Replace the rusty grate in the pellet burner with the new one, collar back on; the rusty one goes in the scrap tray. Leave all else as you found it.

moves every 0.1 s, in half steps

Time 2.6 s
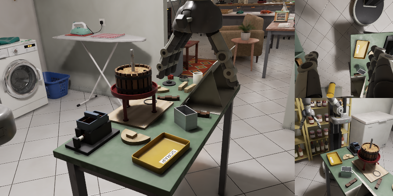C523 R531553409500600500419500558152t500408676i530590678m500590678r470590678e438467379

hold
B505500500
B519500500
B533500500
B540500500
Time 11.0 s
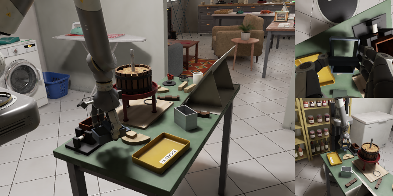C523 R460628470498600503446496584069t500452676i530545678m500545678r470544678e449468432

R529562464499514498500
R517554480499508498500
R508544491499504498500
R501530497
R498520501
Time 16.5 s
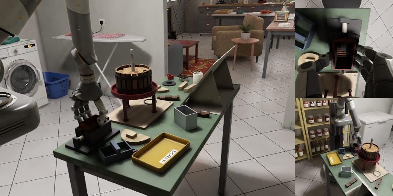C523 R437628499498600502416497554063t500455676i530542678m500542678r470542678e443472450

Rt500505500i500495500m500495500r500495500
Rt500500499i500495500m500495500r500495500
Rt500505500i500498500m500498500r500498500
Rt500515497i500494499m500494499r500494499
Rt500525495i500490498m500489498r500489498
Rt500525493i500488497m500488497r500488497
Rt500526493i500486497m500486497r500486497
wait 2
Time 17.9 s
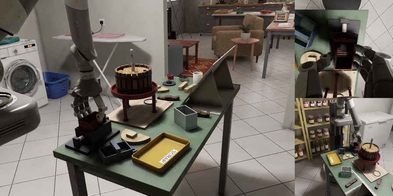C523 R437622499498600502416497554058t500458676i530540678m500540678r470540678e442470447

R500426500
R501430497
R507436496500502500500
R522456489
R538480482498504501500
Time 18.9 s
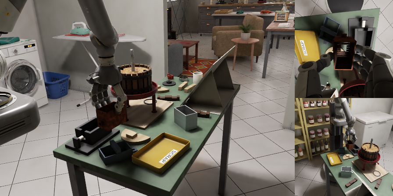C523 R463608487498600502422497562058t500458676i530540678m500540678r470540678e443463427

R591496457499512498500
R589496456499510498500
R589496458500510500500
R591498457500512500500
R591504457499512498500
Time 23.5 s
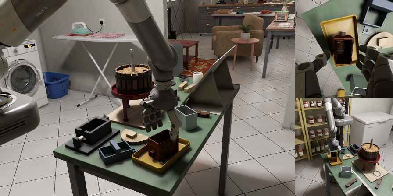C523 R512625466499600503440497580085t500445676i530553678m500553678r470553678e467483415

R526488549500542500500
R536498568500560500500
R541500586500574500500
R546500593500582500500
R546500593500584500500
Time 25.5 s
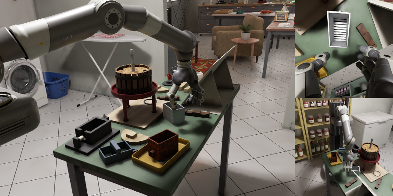C523 R539624525502600501590498543086t500445676i530553678m500553678r470553678e467520465

R465498542
R460498548502500499500
R460500548t500504500i500496500m500496500r500496500
R470508537t500505500i500495500m500495500r500495500
R480516523t500505500i500495500m500495500r500495500
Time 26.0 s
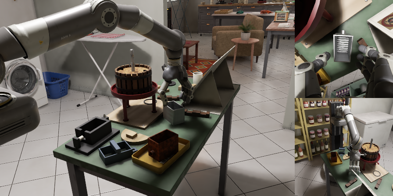C523 R529625537502600502590497543081t500447676i530551678m500551678r470551678e462520471

R491524511i500499500m500499500r500499500
R497530503t500510499i500495499m500495499r500495499
R500528500t500503500i500498500m500498500r500498500
R502516499t500499500i500499500m500499500r500499500
R500508500
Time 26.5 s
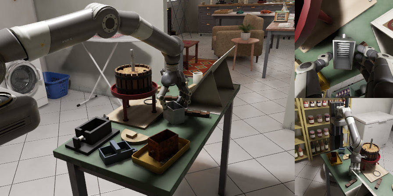C523 R528631538502600501590497543071t500453676i530547678m500547678r470547678e462524472

R499502498
Rt500499500
Rt500504500i500496500m500496500r500496500
R500500500t500505500i500495500m500495500r500495500
Rt500505500i500495500m500495500r500495500
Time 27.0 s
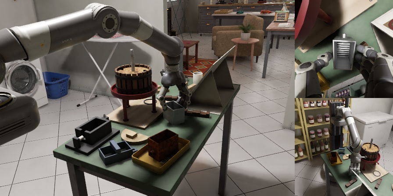C523 R528632538502600502590497543068t500453676i530544678m500544678r470544678e462524472

Rt500505500i500495500m500495500r500495500
Rt500505500i500495500m500495500r500495500
Rt500499500i500495500m500495500r500495500
Rt500504500i500498500m500498500r500498500
Rt500514498i500494499m500494499r500494499
Rt500524495i500490498m500490498r500490498
Rt500526493i500488497m500488497r500488497
Rt500526493i500486497m500486497r500486497
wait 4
R502498499
hold
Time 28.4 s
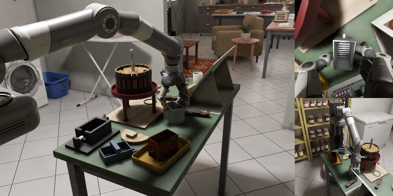C523 R528632538502600502590497543058t500458676i530539678m500539678r470539678e462524472

hold
R502488499
R501474497500498500500
R505448490500496500500e503466484
R512426477500492500500
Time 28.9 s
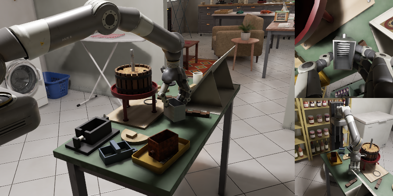C523 R529625537502600502589497545058t500458676i530539678m500539678r470539678e463521471

R520408458500484500500
R526408435500476500500
R525426411500466500500
R521446391500460500500
R509468380499458503500
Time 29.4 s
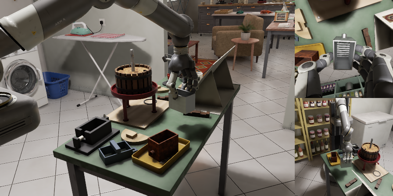C523 R535606514503600503572496569058t500458676i530539678m500539678r470539678e465500455

R494486378499458503500
R475496380498456501500
R462494384500456500500
R445492391499458503500e481438418
R431494398498458501500
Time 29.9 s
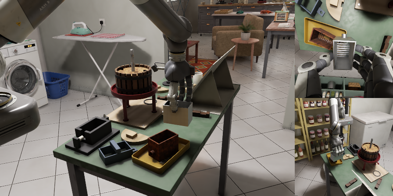C523 R525606482501600503537497593058t500458676i530539678m500539678r470539678e462481432

R416496411498456501500
R404496421499456503500
R396496436499456503500
R390496448498458501500
R381496468498458501500
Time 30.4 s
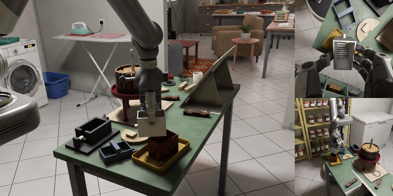C523 R497606463501600503495497600058t500458676i530539678m500539678r470539678e448465418

R378496484499456503500
R379496500499456503500
R379496515499458503500
R383496534499458503500
R386496550499456503500
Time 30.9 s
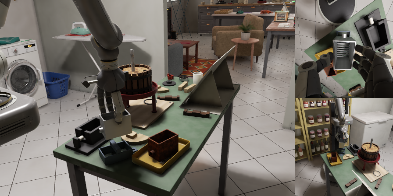C523 R464606467499600502454498589058t500458676i530539678m500539678r470539678e433456418

R394498564498456501500
R407498577500458500500e494502535
R418500588501458502500e511512541
R434502592501460502500
R451508584501466502500
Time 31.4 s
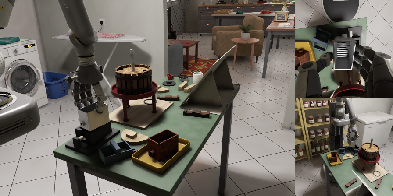C523 R441607489499600501422499563058t500458676i530539678m500539678r470539678e432457430

R467514569501474502500
R481516546501482502500
R492512528503490501500
R497504511502496499500
R499496503
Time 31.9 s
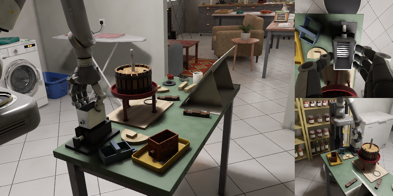C523 R437611499498600501415498553058t500458676i530539678m500539678r470539678e436462439

hold
hold
R502500499501500502500
R502504499
R502506499
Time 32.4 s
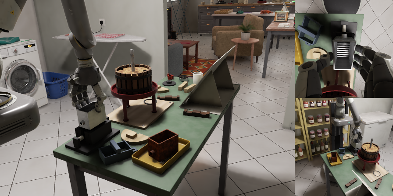C523 R437612499498600501415497553058t500458676i530539678m500539678r470539678e437463439

R500506500
R498506501
R500506500
R500506500
R500506500
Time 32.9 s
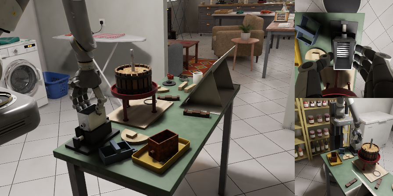C523 R437615499498600501415497553058t500458676i530539678m500539678r470539678e438464441

hold
hold
hold
R499504498
R499512498
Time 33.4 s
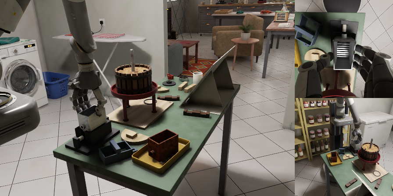C523 R437617499498600501415497553058t500458676i530539678m500539678r470539678e439465442

R498520501
R500524500
R499528498
R500526500
R498522501
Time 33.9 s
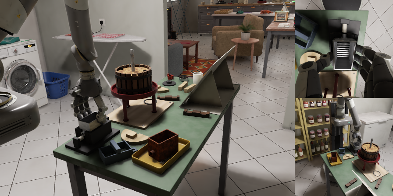C523 R437625499497600501415497553058t500458676i530539678m500539678r470539678e441469448

R500516500
R500512500
R500506500
R500500500
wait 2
R499502498t500513497i500493499m500493499r500493499
Rt500501500i500499500m500499500r500499500
Rt500499500i500501500m500502500r500502500
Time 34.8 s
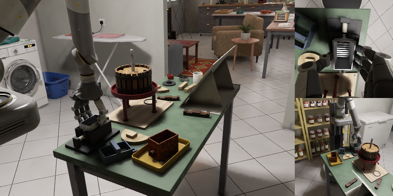C523 R437628499498600501415497553060t500456676i530540678m500540678r470540678e442472451

Rt500498500i500503500m500503500r500503500
Rt500497500i500504500m500504500r500504500
Rt500492500i500508500m500508500r500508500
Rt500492500i500508500m500508500r500508500
R500500500t500495500
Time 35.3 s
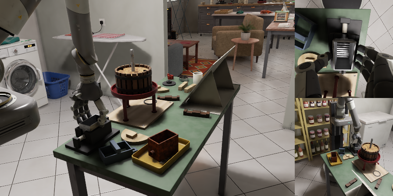C523 R437628499498600501415497553076t500449676i530548678m500548678r470548678e442472451

hold
Rm500501500
R500494500
R500482500
R501470497t500492500i500508500m500508500r500508500
R506462492500504500500t500491500i500509500m500509500r500509500
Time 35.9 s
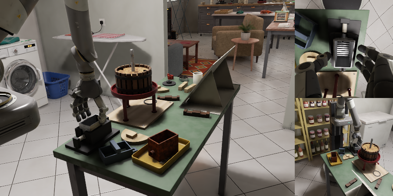C523 R437624499498600501415497553081t500447676i530552678m500551678r470551678e441469449

R516468478500510500500t500492500
R530484461500516500500
R545496444500524500500
R557500428500532500500
R565504419500536500500
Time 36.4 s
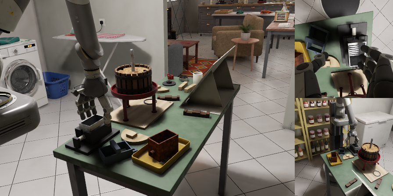C523 R447620486499600502427497568095t500440676i530558678m500558678r470558678e441464437

R564512417500536500500
R562526422500534500500t500506500i500495500m500495500r500495500
R555542433498530501500
R541544450498522501500i500495500m500495500r500495500
R525532467499514498500i500495500m500495500r500495500
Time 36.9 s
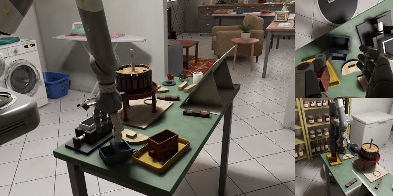C523 R463628467498600503450497587086t500444676i530554678m500554678r470554678e449468430

R513518481499508498500t500499500i500499500m500499500r500499500
Rt500506500i500496500m500497500r500497500
Rt500503500i500498500r500498500
Rt500506500i500497500m500496500r500496500
Rt500501500i500499500m500499500r500499500
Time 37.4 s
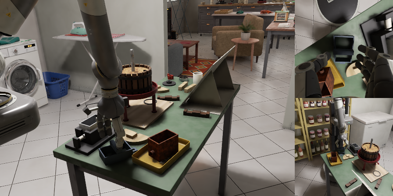C523 R464631464499600502453497588078t500448676i530550678m500550678r470550678e450469431

R500504500t500497500i500503500m500503500r500503500
R500514500
R501528502
R501540502
R500546500
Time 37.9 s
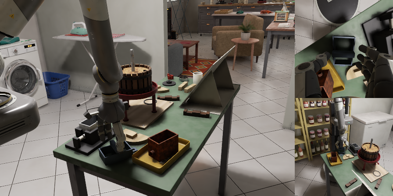C523 R464636465499600502453497588083t500446676i530552678m500552678r470552678e453473436

R500544500
R500534500499500498500
R500524500
R500514500
hold
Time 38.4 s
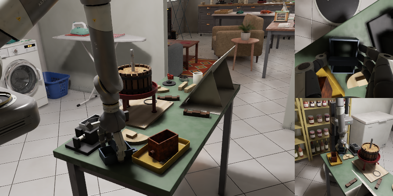C523 R464645465499600502453498588084t500446676i530553678m500552678r470552678e455479445

hold
hold
Rt500505500i500495500m500495500r500495500
hold
Rt500505500i500495500m500495500r500495500
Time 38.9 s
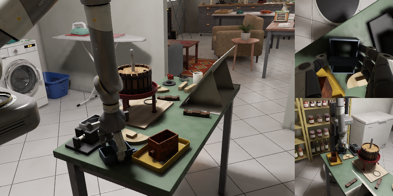C523 R464645465499600502453498588078t500448676i530549678m500549678r470549678e455479445

Rt500505500i500495500m500495500r500495500
Rt500500499i500495500m500495500r500495500
Rt500499500i500495500m500495500r500495500
Rt500506500i500498500m500498500r500498500
Rt500517498i500495499m500495499r500495499
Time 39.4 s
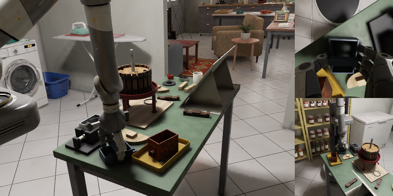C523 R464645465499600502453498588072t500450676i530545678m500545678r470545678e455479445

Rt500526496i500491499m500491499r500491499
Rt500527494i500488498m500488498r500488498
Rt500527494i500486498m500486498r500486498
hold
Rt500526495
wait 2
R500490500
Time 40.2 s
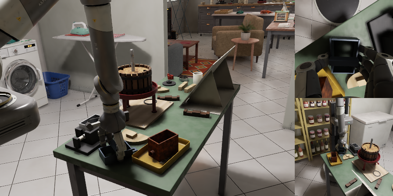C523 R464645465499600502453498588069t500453676i530545678m500545678r470545678e455479445

R500480500
R499462503500498500500
R494444506500496500500
R485434519500492500500
R472434532500486500500
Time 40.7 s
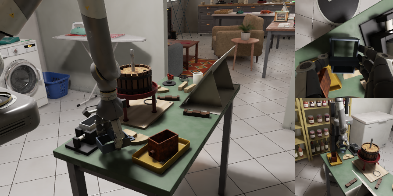C523 R462632468499600502449498586069t500453676i530545678m500545678r470545678e450471436

R462434547500480500500
R454438560500474500500
R445452567500470500500
R443468572501470502500e483494514
R443482572501470502500e491504524
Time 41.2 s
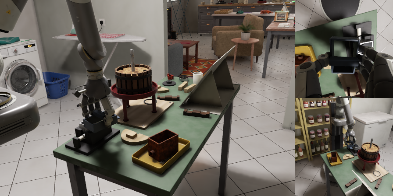C523 R448619485499600502428498570069t500453676i530545678m500545678r470545678e440464436

R446492569500470500500e494510535
R453498559502474499500e498512534
R462498547503480501500e498510526
R475498529501486502500e497508518
R486498517502492499500e497504509
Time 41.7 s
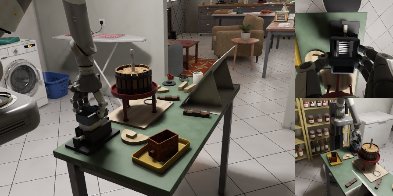C523 R438619498499600501416498554069t500453676i530545678m500545678r470545678e439466444

R494498508
hold
R500498500501500502500
hold
hold
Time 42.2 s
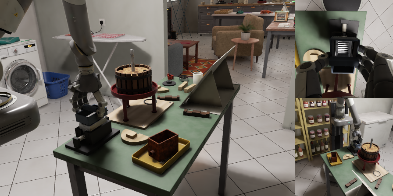C523 R437619499498600502415497553069t500453676i530545678m500545678r470545678e440466444

R499502498
R501506497
R502508499
R500508500
R500510500
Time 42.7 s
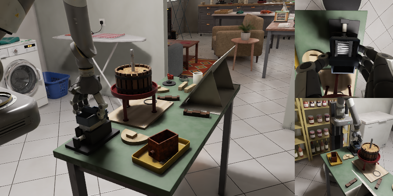C523 R437621499498600502416497553069t500453676i530545678m500545678r470545678e440468446

R500510500
R500510500
R500510500
R499510498
R499508498
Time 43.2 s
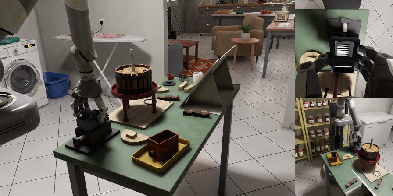C523 R437625499498600502416497553069t500453676i530545678m500545678r470545678e441470448

R500508500
R500508500
R500506500
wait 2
R499502498t500513498i500493499m500493499r500493499
Rt500499500i500499500m500499500r500499500
Rt500498500i500501500m500501500r500501500
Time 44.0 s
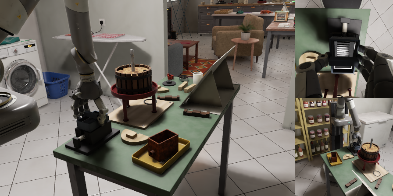C523 R437627499498600502415497553072t500451676i530546678m500546678r470546678e442471450

Rt500498500i500503500m500503500r500503500
Rt500497500i500504500m500504500r500504500
Rt500493500i500508500m500508500r500508500
Rt500493500i500507500m500507500r500507500
hold
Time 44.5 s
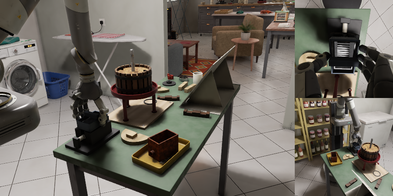C523 R437627499498600502415497553086t500444676i530554678m500554678r470554678e442471450

hold
hold
R500494500
R500484500
R500466500
R502446499
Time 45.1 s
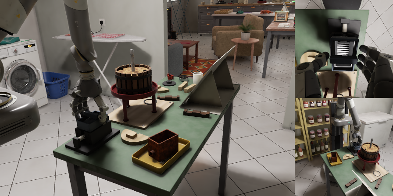C523 R437623499498600502415497553089t500443676i530555678m500555678r470555678e441468447

R499434498498500501500
R499428498497500499500
R497428499497500499500
R497430499497500499500
R499442498497500499500
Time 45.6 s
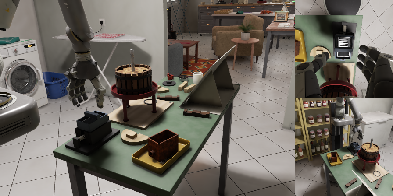C523 R437604498500600501415499553089t500443676i530555678m500555678r470555678e432458435

R500462500
R500480500
R500492500
hold
hold
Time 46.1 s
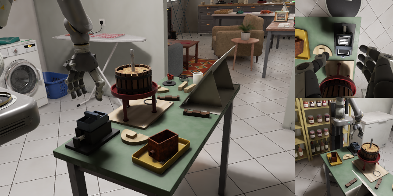C523 R437598498500600500415500553089t500443676i530555678m500555678r470555678e428456431

hold
hold
hold
hold
hold
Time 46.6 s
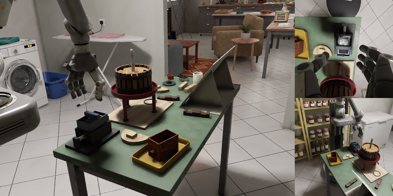C523 R437598498500600500415500553089t500443676i530555678m500555678r470555678e428456432

hold
hold
hold
hold
hold
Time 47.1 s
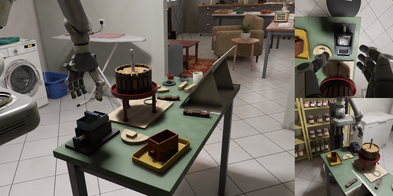C523 R437598498500600500415500553089t500443676i530555678m500555678r470555678e428456432

done
